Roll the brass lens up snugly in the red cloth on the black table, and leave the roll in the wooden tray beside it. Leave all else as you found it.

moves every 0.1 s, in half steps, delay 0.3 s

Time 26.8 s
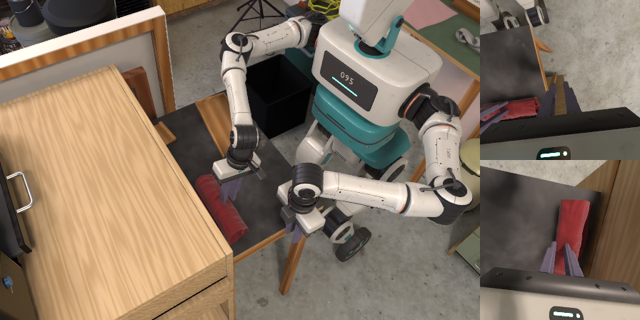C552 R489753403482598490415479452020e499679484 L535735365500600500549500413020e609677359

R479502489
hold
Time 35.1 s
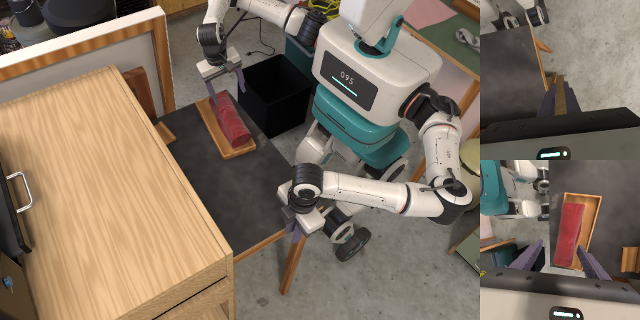C552 R493732492520598509410522461089e492676560 L535736365500600500549500413020e610677359

hold
hold
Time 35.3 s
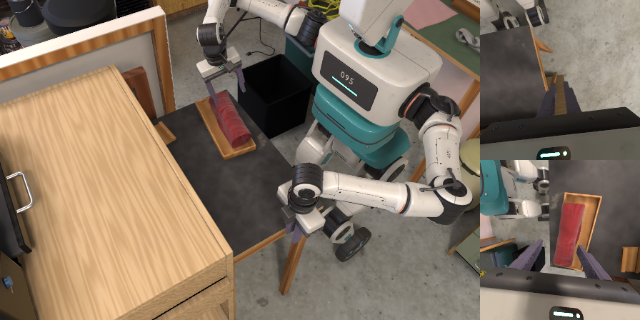C552 R493731492520598509410522461089e492676560 L535736365500600500549500413020e610677359

hold
hold
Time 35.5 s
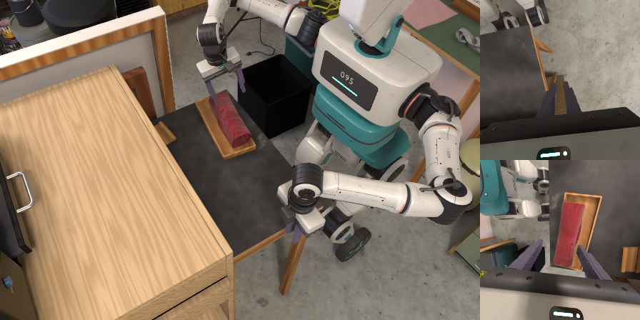C552 R493731492520598509410522461089e492676560 L535736365500600500549500413020e610677359

hold
hold
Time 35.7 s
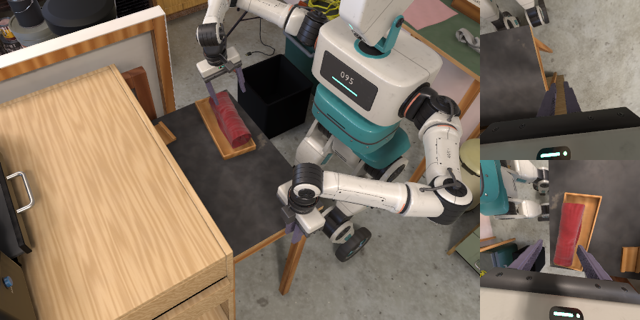C552 R493731492520598509410522461089e492676560 L535736365500600500549500413020e610677359

done
